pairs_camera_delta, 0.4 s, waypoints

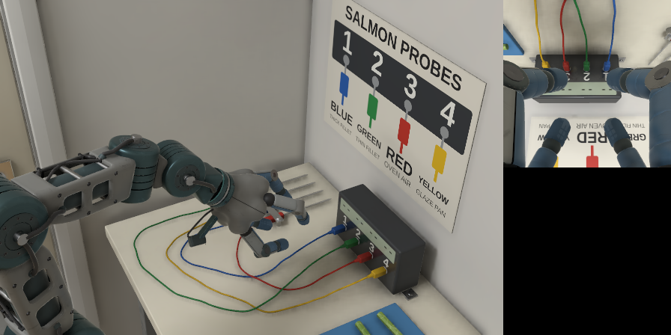R 54 94 1203, 64 36 68, 10 -92 38, 61, tips 0 -39 157, 40 0 158, 0 40 158, -40 0 158. Camera 1826, 0 -81 -59

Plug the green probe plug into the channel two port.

position x=-7 y=-6 z=-9 grip=+1 thumb thumb_x=+0 thumb_y=+1 thumb_z=+0 index index_x=+0 index_y=+0 index_z=+0 middle middle_x=+0 middle_y=+0 middle_z=+0 ring ring_x=+0 ring_y=+0 ring_z=+0
